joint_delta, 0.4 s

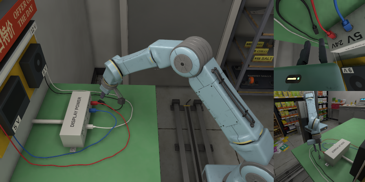R joints 42 45 7 83 -6 34 -14, 603 -383 70, 37 -14 -92, 54 84 9, 25. Torso joints 445. Camera 450 359 821, 0 -72 -70, -100 -2 1

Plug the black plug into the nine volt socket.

R492529494484501481507500
